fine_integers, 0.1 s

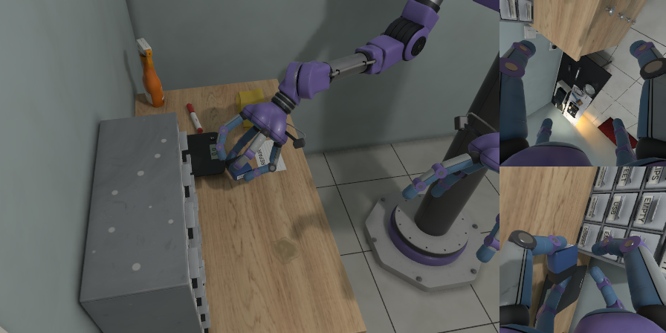R 875 -222 110, 82 4 -57, 45 -68 58, 63, tips 0 -50 178, 35 0 175, 0 33 175, -50 3 178. L 660 234 229, 57 -1 -82, -58 -71 -40, 195, tips 0 110 179, 110 0 179, 0 -110 179, -110 0 179. Camera 1231 365 866, -38 -55 -75, -82 58 -1
87481,-22233,11021,23010,10367,12255,6336,0,-5023,17792,3456,-2,17489,4,3273,17507,-5046,331,17809,66017,23438,22879,-25832,10737,-8189,19540,0,10978,17881,10984,2,17878,-2,-10985,17878,-10984,0,17878

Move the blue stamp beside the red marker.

85848,-26895,11821,22873,11035,12453,4826,0,-4361,17607,3444,-1,17494,5,3349,17488,-4091,-490,17520,66022,23432,22890,-25820,10724,-8168,19540,0,10979,17881,10987,2,17877,-2,-10987,17877,-10987,0,17877
